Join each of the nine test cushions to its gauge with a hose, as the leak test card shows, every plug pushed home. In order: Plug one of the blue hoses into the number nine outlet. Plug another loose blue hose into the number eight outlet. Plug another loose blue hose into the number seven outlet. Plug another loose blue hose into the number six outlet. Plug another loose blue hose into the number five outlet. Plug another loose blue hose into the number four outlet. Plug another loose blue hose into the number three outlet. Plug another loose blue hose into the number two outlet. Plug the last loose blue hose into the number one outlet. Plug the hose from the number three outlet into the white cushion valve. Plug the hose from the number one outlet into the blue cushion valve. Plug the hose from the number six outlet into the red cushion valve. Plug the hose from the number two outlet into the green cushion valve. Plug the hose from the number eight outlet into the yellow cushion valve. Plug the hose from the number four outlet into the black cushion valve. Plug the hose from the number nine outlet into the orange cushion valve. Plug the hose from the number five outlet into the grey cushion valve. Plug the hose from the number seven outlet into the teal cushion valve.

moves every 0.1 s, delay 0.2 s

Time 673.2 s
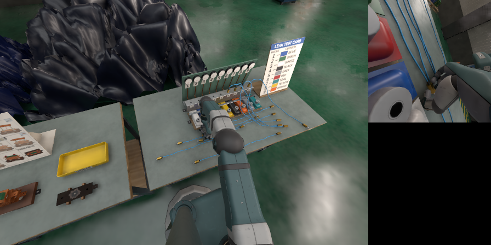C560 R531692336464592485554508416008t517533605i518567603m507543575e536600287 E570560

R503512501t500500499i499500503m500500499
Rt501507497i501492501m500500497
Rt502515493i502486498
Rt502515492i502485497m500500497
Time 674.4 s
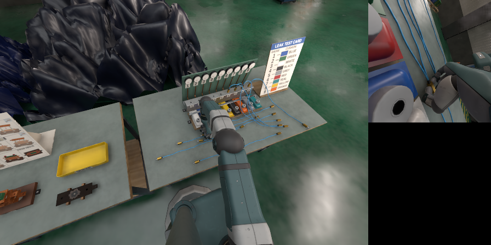C560 R531691335464592485554508416000t519539604i518564604m507543566e536599286 E570560

R501470500t502515491i503485494m500501498
R500464499t501511493i502489496m500501498
R500463500t501507496i499493498m500501498
R500464500t500506496i498494498
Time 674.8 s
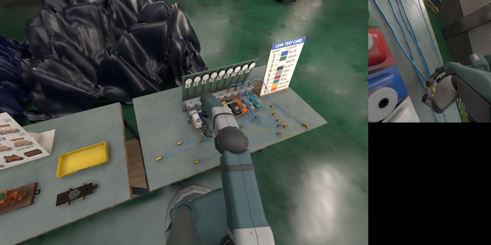C560 R531681335464592486555509417000t518538605i520562606m507544563e537591284 E570560

R500466500
R500479499t501508496i501493498
R500492500
hold
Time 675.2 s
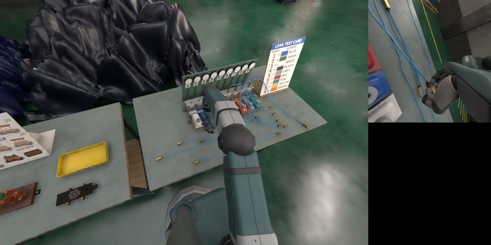C560 R531668335464592486555509417002t518537606i518562606m507545562e537583282 E570560

hold
hold
R503494504507498503500
R506489509514495505500
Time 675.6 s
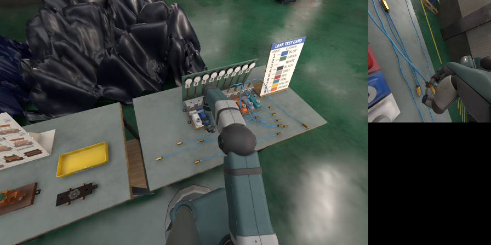C560 R531668335463592486555509417002t518537606i519562607m507545562e537584282 E570560

R509485512518494506500t501510494i501492496m500500501
R509487512518493506500t501512493i501490495
R508488514518493505500t502514492i502488494
R508488514518493504500t502516491i503486493
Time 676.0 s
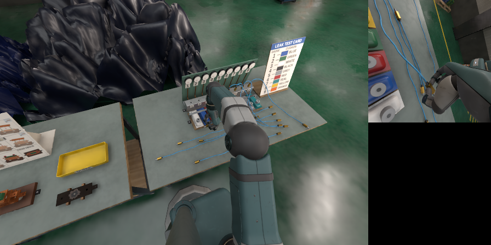C560 R535663341456590505560533427001t517537606i518562607m507545562e540571276 E570560

R508488514518493503500t502517489i503484491
R508489515518493502500t503519488i502483490
R509491516518493502500
R509492516518493501500
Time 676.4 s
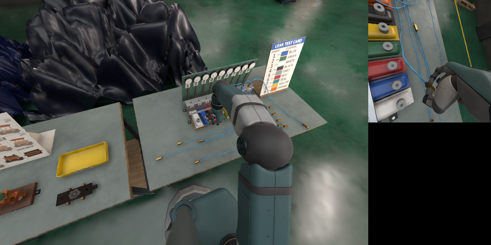C560 R538658347451585520564551443000t516538606i520562607m507545563e542561270 E570560

R509492516519492500500i503482489
R510493517519492499500
R511494518518493499500
R511495519518493498500
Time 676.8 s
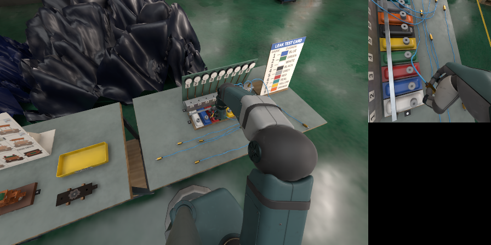C560 R541655355448577536570563466001t517538606i518562607m507545563e544555265 E570560

R511496520518493497500
R512497521518493496500
R513498521518493495500
R513499522518493495500
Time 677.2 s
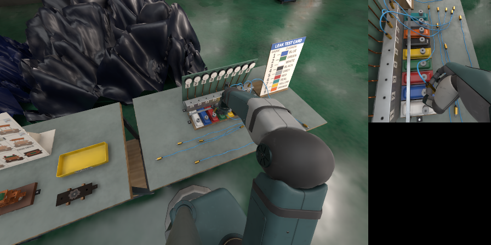C560 R546653364446569549575566490001t517538606i519562607m507545563e546553263 E570560

R512500522518494494500
R513500522518494494500
R513500522517494493500
R513500522517494492500
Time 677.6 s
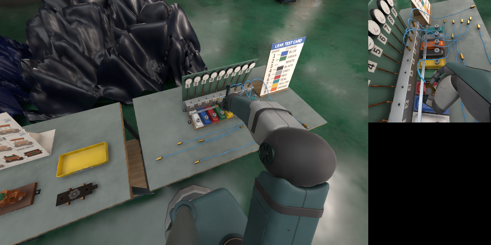C560 R550652374446560560580559513001t517538606i519562607m507545563e548555264 E570560

R512500522518495492500
R512500522518495491500
R513500522517496491500
R513500522517496490500
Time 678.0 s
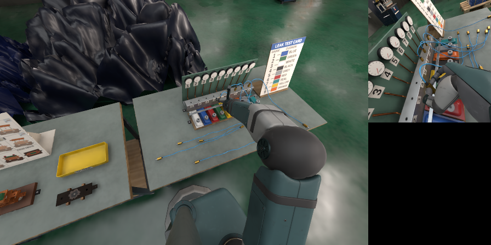C560 R555652383448550569584543533001t517538606i519562607m507545563e550559268 E570560

R512501522517496490500
R512501522516497490500
R512502523516497489500
R513504525516498489500
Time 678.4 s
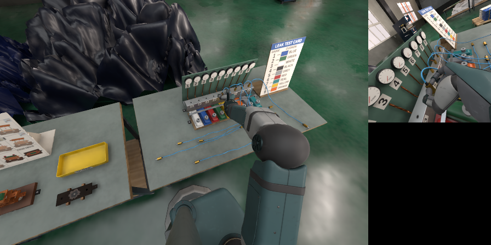C560 R560651393450541576587521545001t517538606i519562607m507545563e552567273 E570560

R512511528515499490500
R512519531513499491500
R509527529509500494500
R506529523
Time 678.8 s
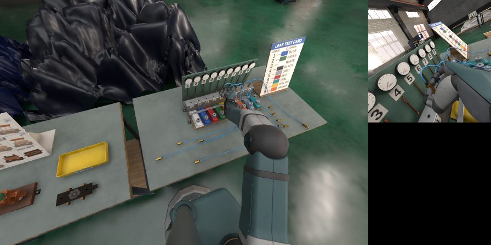C560 R564655405453532583587498550001t517538606i519562607m507545563e554584281 E570560

R503519513
hold
R502501500500500500500t504517489i503484491
Rt503513492i502487494m500500499
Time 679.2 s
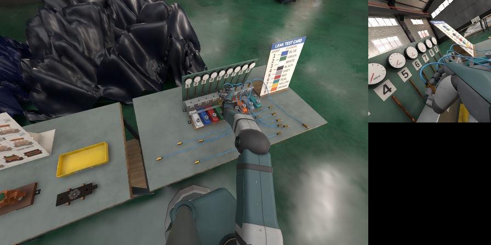C560 R566662412454530584587495550001t517538606i519562607m507545563e555597284 E570560

R501501500500500500500t502509494i502491496
Rt501508495i501493497
R500501500502500501500
R501505501504501502500
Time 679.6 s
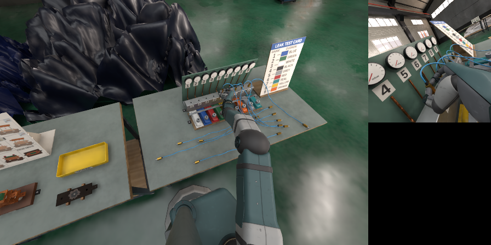C560 R566663412454530584587495550001t517538606i518562607m507545562e555597285 E570560

R501509501505501503500
R501508500
R500506499
R500505500
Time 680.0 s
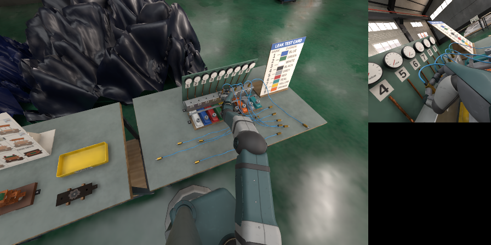C560 R566665412454524585587495549001t517538606i518562607m507545562e555602285 E570560

R500506500t501509495i502491496m500500501
Rt501511494i502489495
Rt501513492i503488493
Rt501515491i503486492
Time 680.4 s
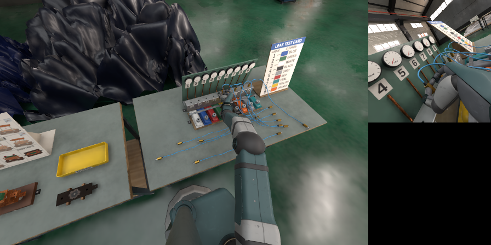C560 R566666412454523586587494549001t519538606i518562607m507545562e555603286 E570560

Rt501517489i503484491
Rt501519487i501483489
hold
hold
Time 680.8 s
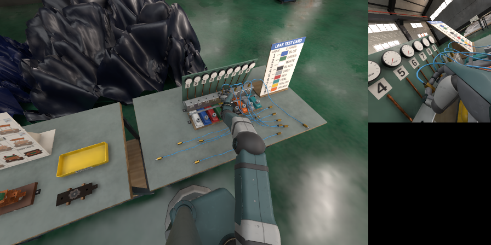C560 R567666412454524586587494549001t519538606i518562607m507545563e555603286 E570560

R500505499502500496500
R500508499504499493500
R500511499504499493500
R500515499502500496500
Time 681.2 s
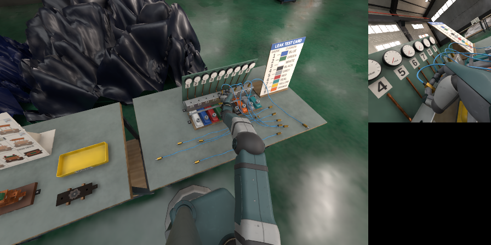C560 R567667412455523586586488549001t519538606i518562607m507545563e555605286 E570560

R500517499501500497500
R500519499500500498500
R500518498500500499500
hold
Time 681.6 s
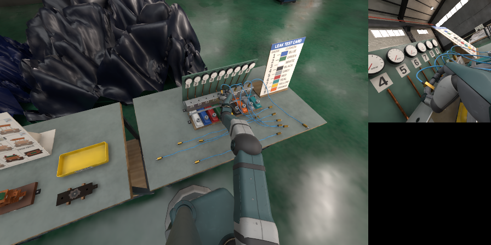C560 R567669413456523587585481549000t522538606i518562607m507545563e556609287 E570560

hold
hold
hold
hold
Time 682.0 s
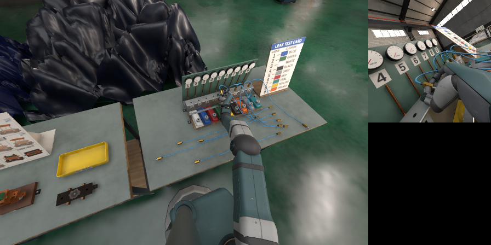C560 R567670413456523587585481549000t522538606i518562607m506545563e556610286 E570560

hold
hold
hold
hold
